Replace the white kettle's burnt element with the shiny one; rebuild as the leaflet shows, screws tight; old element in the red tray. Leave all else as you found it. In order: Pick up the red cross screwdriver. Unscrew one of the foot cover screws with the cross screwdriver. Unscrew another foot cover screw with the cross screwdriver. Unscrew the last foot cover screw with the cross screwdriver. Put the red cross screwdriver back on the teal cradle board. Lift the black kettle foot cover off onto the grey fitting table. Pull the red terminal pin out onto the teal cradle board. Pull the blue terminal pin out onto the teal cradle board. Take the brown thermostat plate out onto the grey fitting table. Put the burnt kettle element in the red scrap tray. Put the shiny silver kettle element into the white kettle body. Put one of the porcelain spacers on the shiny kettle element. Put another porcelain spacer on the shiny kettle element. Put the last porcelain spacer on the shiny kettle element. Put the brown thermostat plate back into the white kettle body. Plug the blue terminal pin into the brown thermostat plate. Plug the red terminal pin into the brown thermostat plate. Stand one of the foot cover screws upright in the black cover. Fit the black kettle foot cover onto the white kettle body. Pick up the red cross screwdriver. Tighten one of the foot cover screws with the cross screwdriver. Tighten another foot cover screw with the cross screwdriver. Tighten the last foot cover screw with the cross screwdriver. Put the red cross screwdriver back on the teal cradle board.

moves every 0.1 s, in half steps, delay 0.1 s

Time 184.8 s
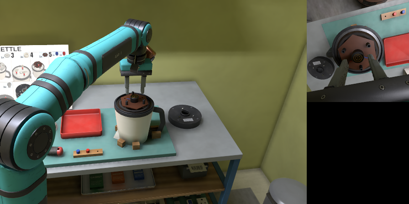C533 R495646490500600500402500481046

hold
hold
hold
R498504498
R498512498
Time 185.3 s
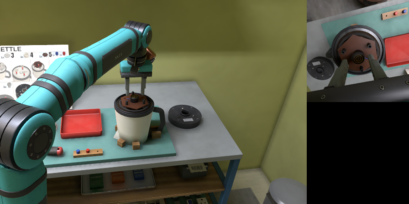C533 R495647490500600500402500481046

R496522498
R498528498
R498526498
R500518498
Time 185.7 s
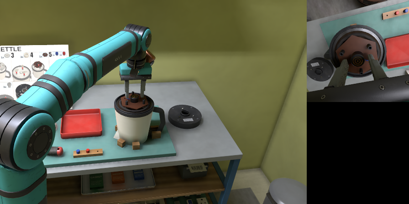C533 R494650490500600500402500481046

hold
R498502496
hold
R498498498500500500460
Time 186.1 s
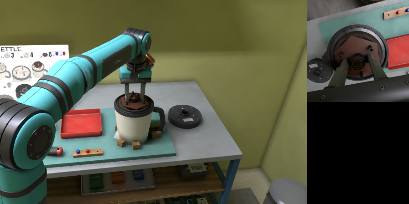C533 R494653490500600500402500481046

R500496498500500500460
R500496498500500500460
hold
R500492496
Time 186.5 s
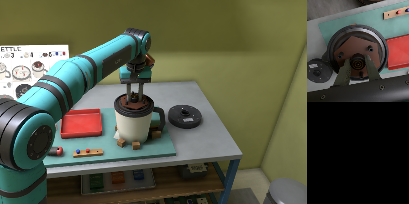C533 R494653490500600500402500481032

R500480496
R500466498
R498454498
R500448498
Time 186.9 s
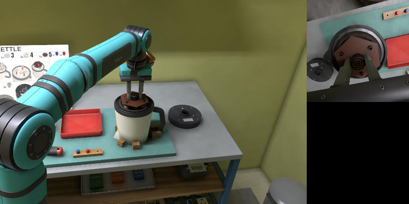C533 R494650490500600500402500481032

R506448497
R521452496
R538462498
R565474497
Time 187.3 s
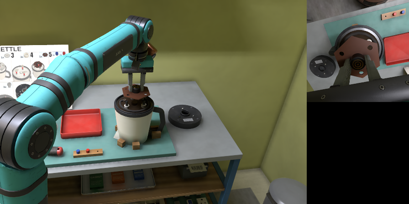C533 R497641490500600500402500481032

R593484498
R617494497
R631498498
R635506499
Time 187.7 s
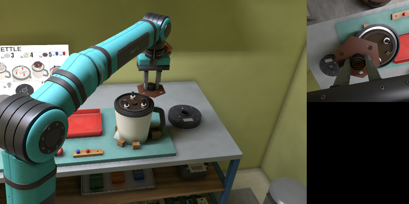C533 R516639490499600500402499481032

R635516499
R629534498
R619556497
R603578497
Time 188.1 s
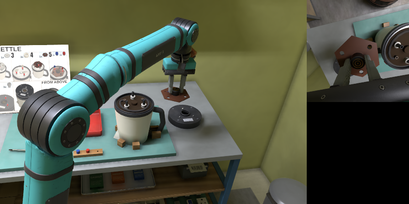C533 R538645491499600500402499481032

R585598497
R567614497
R551624497
R538628498
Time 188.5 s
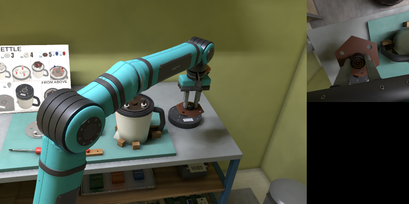C533 R550661491499600500402499481032

R532630497
R528626497
R526618497
R520602498
